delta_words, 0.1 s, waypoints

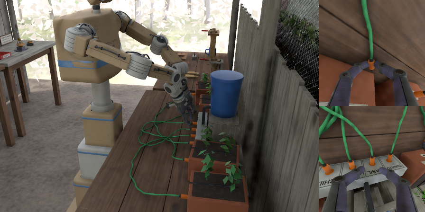R 159 711 1380, 41 89 19, 19 -28 94, 33, tips 0 -25 146, 0 24 146. L 198 794 1668, 34 92 20, -50 0 87, 8, tips 0 11 145, 0 -13 146. Base. Camera 809, 0 41 91, 100 0 0

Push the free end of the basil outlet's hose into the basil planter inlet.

R right 0 tipright 1 close 1t500500500i500500500 L left 1 up 2 tipaway 0 close 8t500468480i500544467 B500501500
